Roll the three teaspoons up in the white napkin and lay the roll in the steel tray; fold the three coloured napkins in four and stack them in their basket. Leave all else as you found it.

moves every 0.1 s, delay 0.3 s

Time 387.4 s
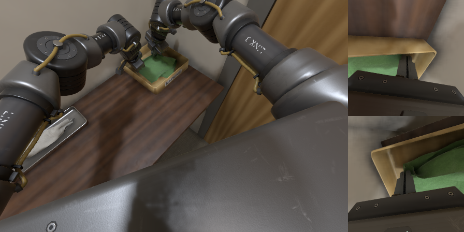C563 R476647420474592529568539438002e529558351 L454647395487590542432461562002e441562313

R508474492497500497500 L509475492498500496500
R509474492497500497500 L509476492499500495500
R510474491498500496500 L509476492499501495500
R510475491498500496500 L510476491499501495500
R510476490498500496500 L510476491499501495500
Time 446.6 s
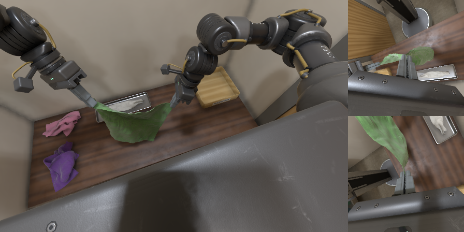C563 R502633330464592485491513599002e586569352 L441605312541587474415547522002e373529282

R506487496495492492500e484469506 L501513492497485494500
R506488495496491491500e480469505 L502514492497484494500
R506488495496491491500e479470503 L502513492498484494500
R505488495496492491500e480469503 L502514492498484494500
R505489495496492492500e480471500 L501515492497484494500
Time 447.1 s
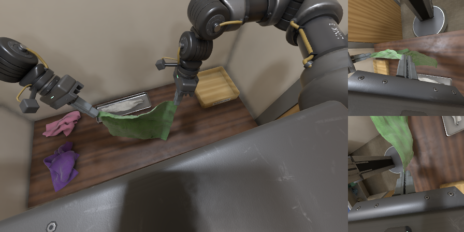C562 R506627328481595474480522595002e578553356 L442613307557581484418557495002e362541271

R505489495496492492500e479472499 L502514493497484494500
R504492496496493493500e482478499 L502512495498487495500
R503494497497495495500e487483499 L502508497499491496500
hold
L501501499500498499500
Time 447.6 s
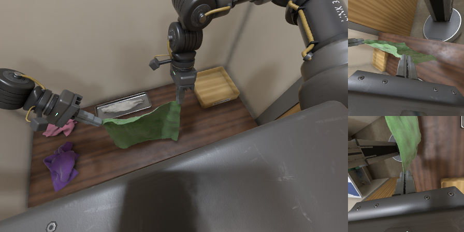C562 R508621326499594466471532590002e568538356 L443619304567574497428564472002e355552260

L501500500
hold
hold
hold
hold
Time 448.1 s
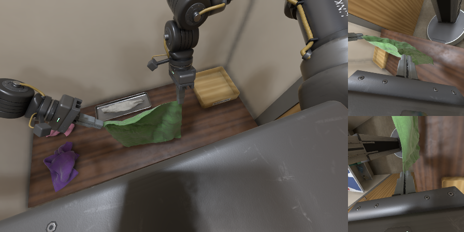C562 R508621325501594465470534589002e566536356 L443621303569573500431565468002e353554258

hold
hold
hold
hold
hold
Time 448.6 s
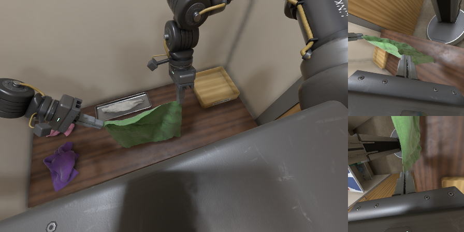C562 R508621325501594465470534589002e566536356 L443621303569573500431565468002e353554258

hold
hold
hold
hold
hold
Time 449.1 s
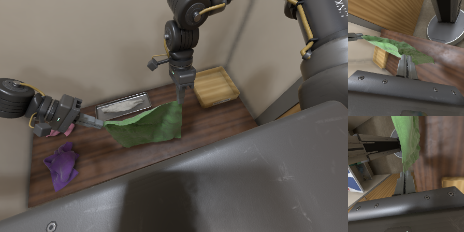C562 R508621326501594465470534589002e566536356 L443621303569573500431565468002e354554258

hold
hold
hold
R501505500 L500505499
R502512500 L499512499500501501500
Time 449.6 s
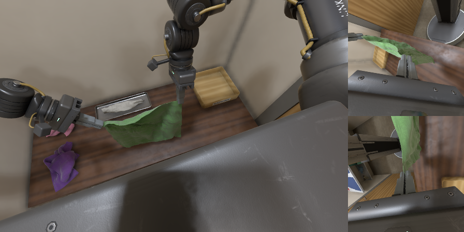C562 R508621326501594465470534589002e566536356 L443621303569573500431565468002e353554258

R504520501 L497520498501502501500
R504524502 L496524499
R501525507501500500500 L496525504500500500500
R497523511502500500500 L495523510498498501500
R494518517503500501500 L493519517498496501500
R493515522503500501500 L492515522498495501500
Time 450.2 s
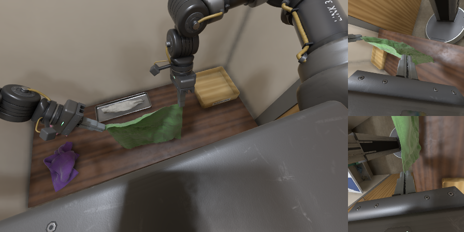C562 R510629326502593464470534589002e566543357 L442629303568573499430565470002e354559259

R493514523503500501500 L493514523498495500500
R493516523503500501500 L493516523498495501500e508506514
R492517522504500501500 L493517522498494501500e507505511
R492518521504500501500 L492517522498494501500
R493518520504500502500 L492518520499494501500
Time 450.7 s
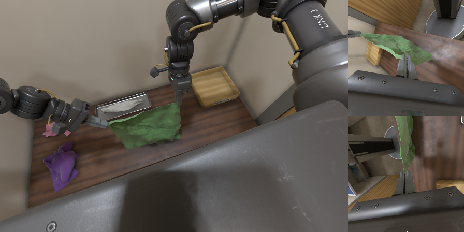C562 R507638336500595469469530590002e562548357 L438638312568574501432563463002e357564264

R493518521503500502500 L493519520499494501500
R493518521503500501500 L494519520499493501500
R493519520503500501500 L493519521499493501500
R493519520504500501500e489508499 L493519520499494501500
R494519520504500501500e489507499 L493519520499494501500
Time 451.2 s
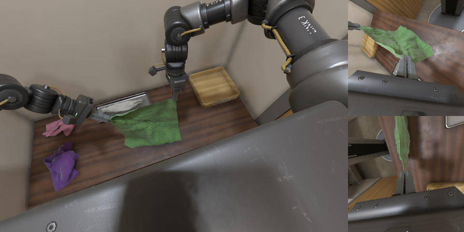C562 R503647347498597474469524592002e558553357 L435648323566575506435561454002e361568270

R493519520504500502500 L493519520500495501500
R493519520505500502500 L493519520501496502500
R493519520505500502500 L494519520502497501500
R493520520505500501500 L494520519502496501500
R494520520504500501500 L493520519502496501500
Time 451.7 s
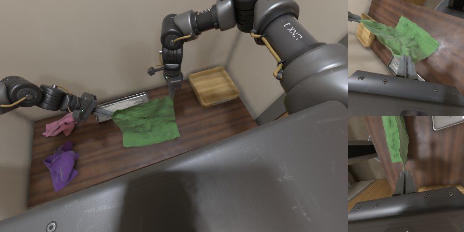C562 R499658358496598481468517593002e553558356 L431658335564576512439559447002e366574275

R493519519505500502500 L493520520502496501500
R493519519505500502500 L493520520502496501500e514509512
R494519519505500502500 L494519518501497501500e515509512
R496516515 L494515515501497501500
R497512511503500501500 L496512510501498501500
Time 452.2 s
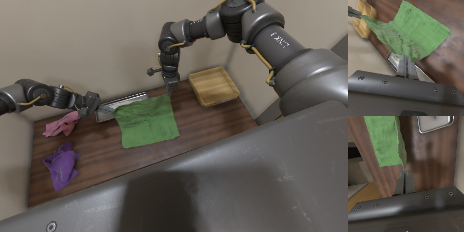C562 R496667367494599488468510594002e547565355 L428668344562576517442560445002e373580280

R498506505 L498506506
hold
R500499500
hold
hold
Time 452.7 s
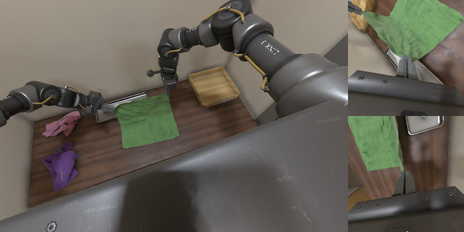C562 R494674373492599492468505595002e544569354 L426674350561577520442560445002e377584282

hold
hold
hold
R501502496501500500500 L501501496
R502504491502500500500 L502504493501501500500
R504507486504500501500 L504507489502502500500
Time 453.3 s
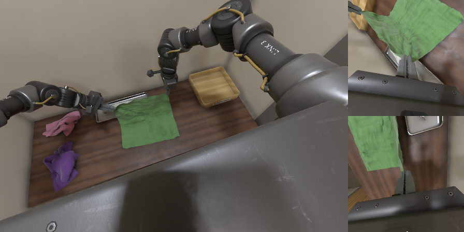C562 R494674373492599492468505595002e544569354 L426674350561577520442560445002e377583282

R505508483505499501500 L505508486503503500500
R507510481506500501500 L505509484503503501500
R506510480505500501500 L505510484502503501500
R506511481505500502500e512507500 L505511484502503501500
R506512482505500501500e508507499 L505511484503503500500
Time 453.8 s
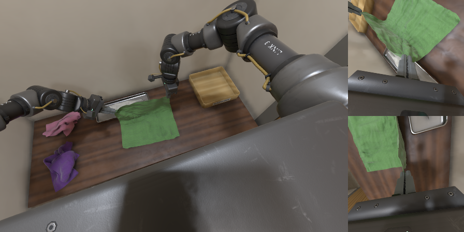C562 R496676368492600498467499594002e550571354 L427677345561576521441562448002e375586279

R506513482505501501500e506508499 L505511484504504501500
R506513482504501501500 L505512484504504501500
R506513482504501501500 L505512485504505501500
R506513483504502501500 L505513484503505501500
R506514482504502501500 L505513485503505501500e500505495
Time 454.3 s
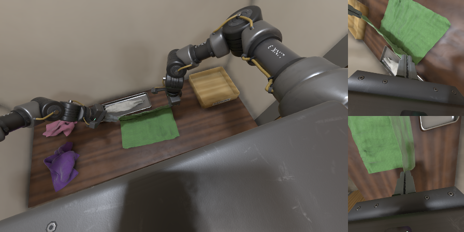C562 R499683358490599507469490594002e554575354 L430682337561576521436563455002e372589274

R505514483505502501500 L504514485504504501500e499504495
R505515483505501500500 L504514485504504502500e500506495
R505515484504501500500 L504514484504504502500
R505514483504501501500 L505513485503505501500
R505514483504502501500 L505514485503504501500
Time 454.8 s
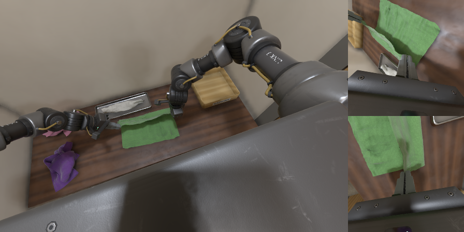C562 R501690349488598515472482594002e555582352 L432690329561576521432564465002e372593271

R506515484505502500500 L505514486503504501500
R505516484505501500500 L505515485503503501500
R504515484505501500500e505524490 L505515486503503501500
R504515484504502500500 L504515486503503501500
R506516485505502500500 L505514486503504501500
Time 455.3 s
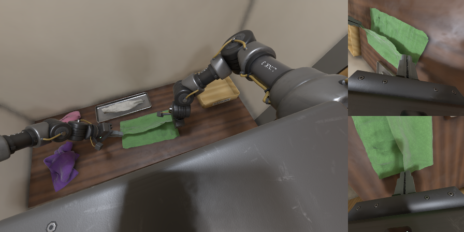C562 R504698341489597523474475593002e555591349 L434697322561576521428564474002e372598268

R505515486505501501500 L505514486502504501500
R504513488504501501500 L504512488502503501500
R503510491 L502509492
R501505496501500500500 L501504496501501500500
R500501499
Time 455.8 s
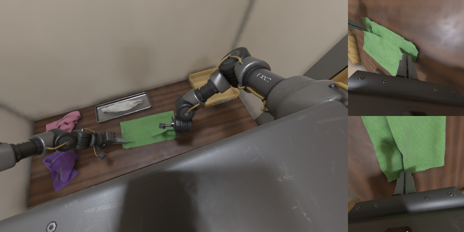C562 R506705333489594531477467592002e556601343 L437704314561577520426564481002e374602265

R500500500
hold
hold
L500500500
hold
R501500497
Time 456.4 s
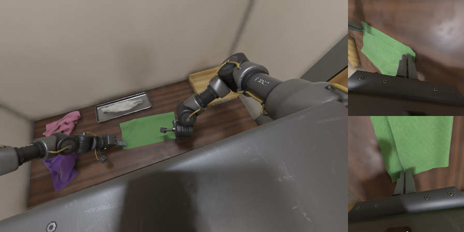C562 R507707332489594532477466591002e556602343 L437706313561576521425564483002e374603264

R502500495
R502500493 L500500499
R502501493
R502501495
hold
hold
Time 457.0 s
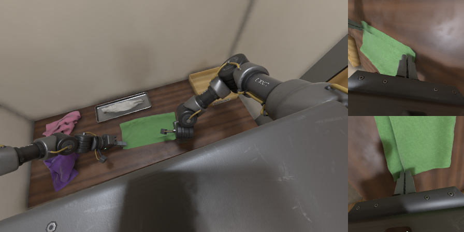C562 R508707329489594532477466591002e557603342 L437706313561576521425564483002e374603264

hold
R500499500500500500512 L500500500500500500512
hold
R500500500
hold
hold
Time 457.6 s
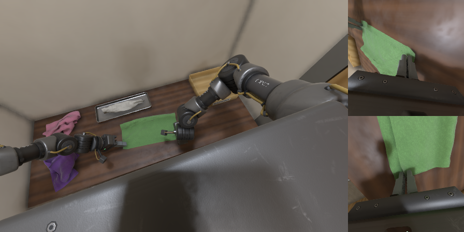C562 R508707329489594532477466591014e557603342 L437706313561576521426564483013e374603264

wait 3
R501499496 L495496498
R502497493499500499500 L489492497501500501500e491490498
R502491492498497498500 L485486497503504503500
R500486494498494497500 L485482499505509505500
R499482496498491496500e490487507 L488479501507512507500
R498481496498490495500 L492479504508513508500
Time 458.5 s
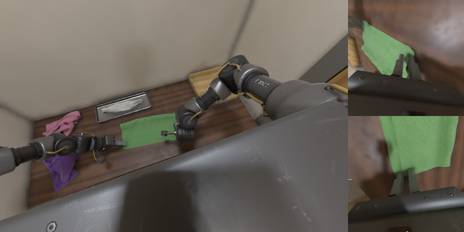C562 R508707327489594531476467591014e557603342 L434704312560577521425564484014e371599263

R496483497498489495500 L494481505508514508500
R495488497498488496500 L497486505507515507500
R494492498498487496500 L500488505507516507500
R494494498499487496500 L502490506508516507500
R492494498499487496500 L504491506508516506500
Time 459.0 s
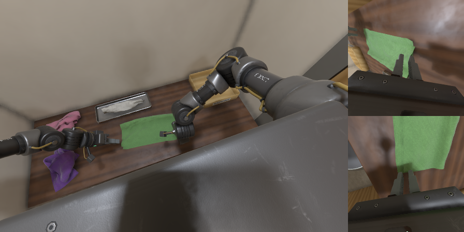C562 R507698325491596526459473587014e552597345 L429694313555582519416554509014e367589267

R491495497498487496500 L505492506507515506500e506487516
R490495498498487496500 L505492507507515506500e507487516
R490496498498487497500 L506492507508515506500e506492512
R489497498498487497500 L508494507508516507500e506497509
R489497498498487496500 L509494507507516507500e507497510
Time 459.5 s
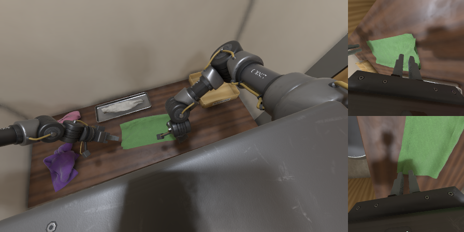C562 R503695324492597521438479575014e546593346 L431689316550585515418541539014e369583274

R489497497499487496500 L508495508507516506500e508495512
R490498497499487496500 L508496508508515506500
R490499497498487497500 L507497508508515506500
R489499498498487497500 L508497508507516506500e508499509
R490499498498488498500 L507498507506517506500
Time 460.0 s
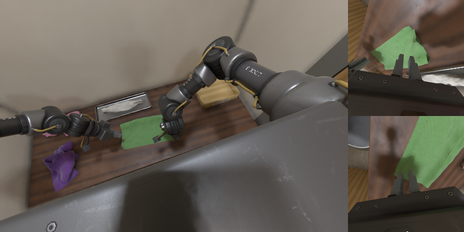C562 R498694322494598517421485559014e539590346 L434687320545588514429526565014e372581279

R490500498498488498500 L507499506505517505500
R490500498498489499500e489494499 L507498507504517505500
R490500497498489499500 L507498507504517505500e513496514
R490500498499489499500 L508498508504517505500e512499511
R490500498499489499500 L507499507504518504500e513500511
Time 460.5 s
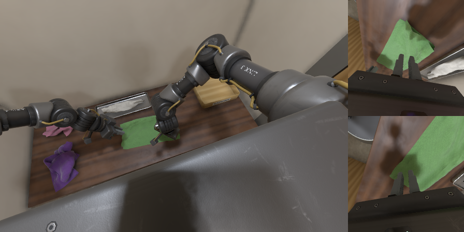C562 R493693321495599512409491541014e533587346 L438685324540591512449511585014e378579285

R490500497498489499500 L507499507504518504500
R489500497498489499500 L508499508504517505500
R490501497498489499500e495503497 L508499508504517505500
R490501498498489499500e499507497 L508499507504517505500
R491501498498489499500e498506497 L507499508504517505500
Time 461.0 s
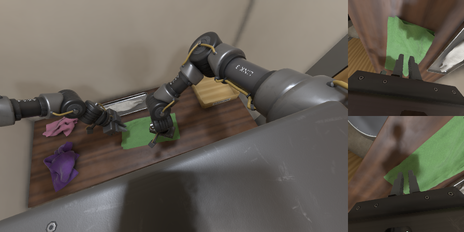C562 R487693320495600509403493522014e528586344 L442685328535593507478501598014e385577292

R490500498498489499500 L508499508504517505500e516498511
R490501497498489499500 L508499508504517504500e514501508
R489501497499489499500 L508500508504517504500
R491501498499491499500 L507500506504514504500
R494501499499494499500 L505500505503510503500
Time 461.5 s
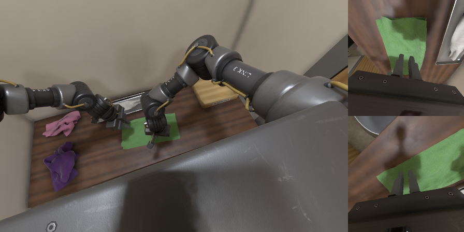C562 R482694319496600504400496503014e525587343 L446684332529596504509493599014e393575298

hold
R499500500500499500500 L501500501500502500500
hold
hold
hold
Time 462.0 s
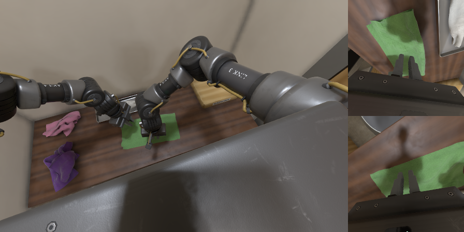C562 R479694318497600502400497491014e522587341 L448684334525597503527490596014e398574301

hold
hold
L501500500
hold
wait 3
L500499500
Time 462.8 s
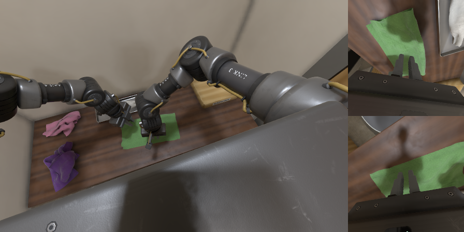C562 R479694318497600502400497491014e522586341 L449684334525597503527490596014e398575301

Re501501502 Le498500500
hold
Re501503503 Le497502500
R500499500e500503504 L501499500e497502500
Re500504504 Le496504500
Re500503504 Le496503500
R500499500e500504505 Le495503500
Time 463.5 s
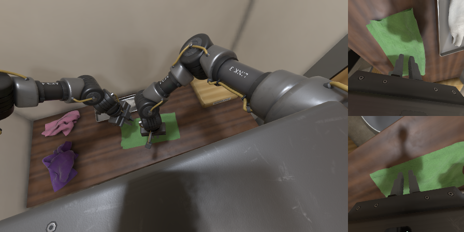C562 R479691318497600502400497491014e523584342 L449681334525597503527490596014e397572301

Re500505505 Le495504500
Re500505505 Le495504500
Re501505505 L500499500e495504500
Re501506504 Le495505499
Re500505504 L500499500e496505499
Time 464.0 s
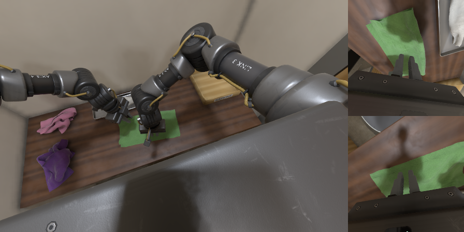C562 R479682318497600502400497491014e523578345 L449672334525597503527490596014e394565301

Re500505504 Le496505499
Re500506504 Le496506499
R500499500e501505504 Le496505499
Re500505503 Le497506499
Re500505503 Le497506498
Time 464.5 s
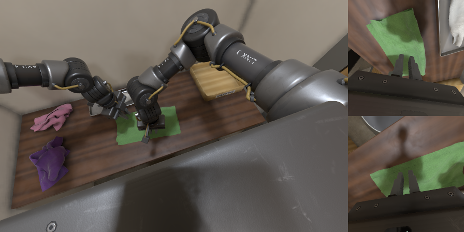C562 R479672318497600502400497491014e523570347 L449661334525597503527490596014e392557300

Re500505503 Le497506498
Re501505503 Le497506498
Re501505502 Le497507497
Re501505502 Le498506497
Re501505501 Le498506497
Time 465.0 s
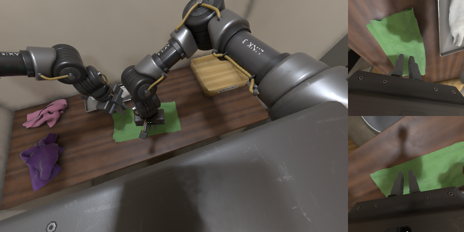C562 R479660318497600502400497491014e524561348 L449650334525597503527490596014e390549300

Re501505501 Le498506497
R500500500e501504501 Le499506497
Re501505500 Le499506497
Re501504500 L500501500e499506497
Re501503500 Le499504498
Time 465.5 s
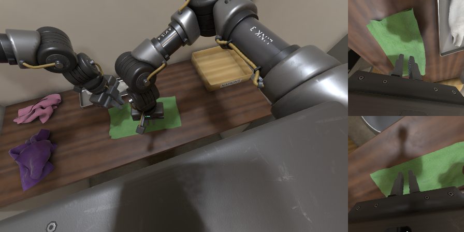C562 R479648318497600502400497491014e524552349 L449638334525597503527490596014e389540298

R500501500e501503500 Le500504498
Re501503500
Re501503500 L500501499e500504499
Le500501499
hold
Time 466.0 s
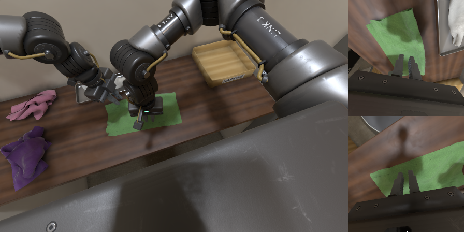C562 R479641318497600502400497491014e525546349 L449631334525597503527490596014e389535297

hold
hold
hold
R499501499500500500522 L502502502500503501522
R498502499500499500500 L504504504500507501500
R498502499500498500500 L507506506499511500500
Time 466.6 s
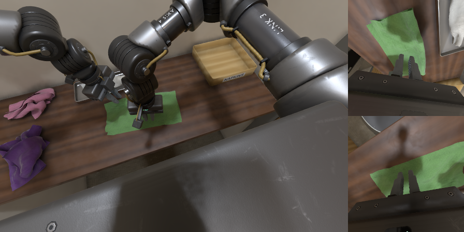C562 R479639318497600502400497491014e525545349 L449629334525597503527490596014e389534296

R497502499500498499500 L508508507498515500500
R497503498500498499500 L509508508498516501500
R496503498499498500500 L509508508498517501500
R497503498499498500500 L509508509498517501500
R497502499500498500500 L509508509498517501500
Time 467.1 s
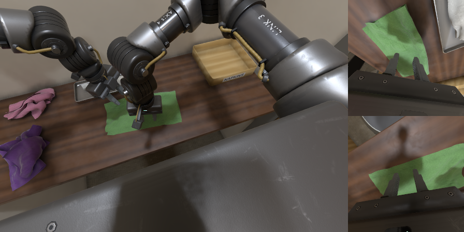C562 R478640318498600502401498489036e523546349 L451632337524597497544492590036e396535301

R497502499500498499500 L509508509499516501500
R496502499500498499500 L508508509499516500500
R496503498500497499500 L508508508498516500500
R496503498 L508508508498517501500
R496503498499498500500 L508508509498517501500
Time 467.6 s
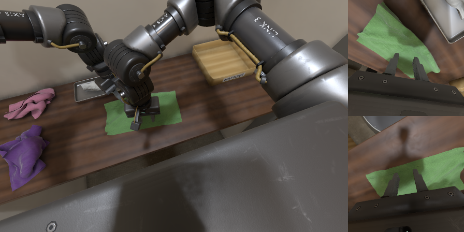C562 R476642317498600501401499485036e521547348 L456636341521597487568495573036e409537307

R497502499499498500500 L508508509499517501500
R497502499500498500500 L508508509499516501500e531512507
R496502498500498500500 L508508509498516501500e532516507
R496503498500498499500 L508508509498516501500e534516506
R497503499500498499500 L508508509499516501500e534516504
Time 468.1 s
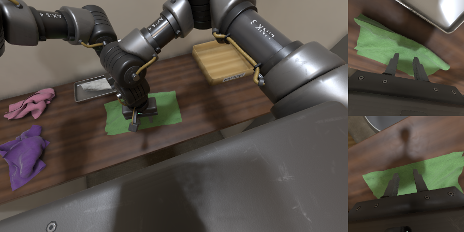C562 R474643316499600500402499481036e519548347 L460640346514597479587498550036e425540311

R498502499500498500500 L506507507499513501500e529515502
R498501499 L505505505499510500500
R498500499500499500500
hold
L499500500500500500500
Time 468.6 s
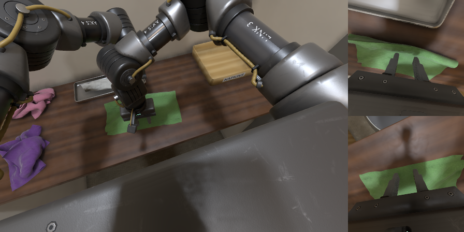C562 R472644316500600500402500478036e518548346 L463644350507596473597500526036e440548313

hold
hold
R501503500 L500502500
R500507500 L500506499
R499511501 L500510499500501500500e503513500
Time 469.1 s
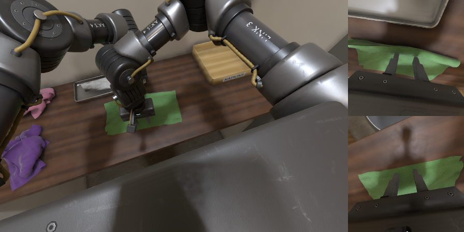C562 R472644316500600500403500477036e517548346 L464644351506596472597500523036e441548313

R498514501499501500500 L500512499e503515500
R499515501 L501514500
R499515501500501500500 L500514500501501501500
R499512501 L500511500
R499509500 L500507499
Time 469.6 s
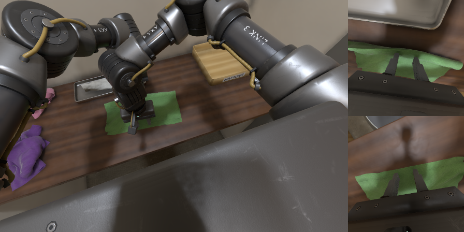C562 R472649316500600499402500478036e517553346 L464648350506596472598500522036e442553313

R500505500 L500504499
hold
hold
hold
hold
